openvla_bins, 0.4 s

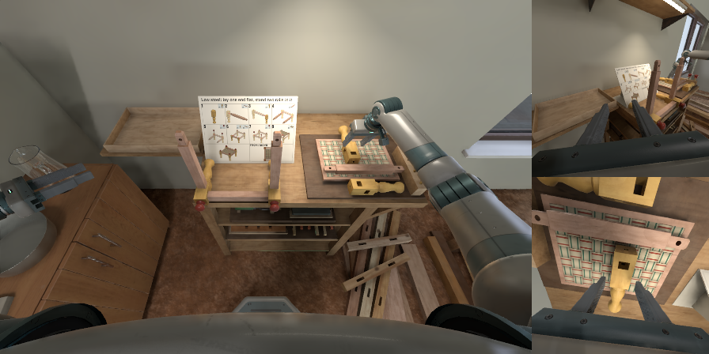R 388 -150 935, -1 26 97, -100 2 -2, 68. L -558 -16 650, 61 -47 63, 79 39 -47, 54. Base. Head 0 54. Camera 794, 0 -58 -81

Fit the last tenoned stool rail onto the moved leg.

140 134 98 121 78 56 99 128 128 128 128 128 128 107 128 128 128 128 128
